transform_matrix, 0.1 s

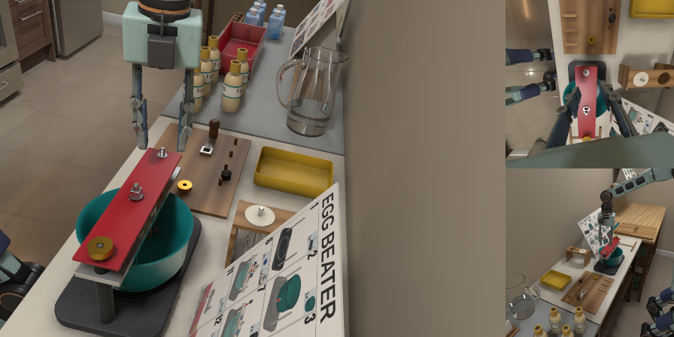R 511 59 1034, 1 1 -100, 97 25 1, 44. Base. Camera 672 -449 1380, -3 81 -59, 98 15 15
matrix: -0.248 0.969 0.009 0.511 0.969 0.248 0.005 0.059 0.003 0.010 -1.000 1.034; gripper: 0.044
base: 0.000 0.000 0.000

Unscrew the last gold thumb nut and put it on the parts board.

matrix: 0.150 0.989 0.005 0.509 0.989 -0.150 -0.005 0.021 -0.004 0.005 -1.000 1.037
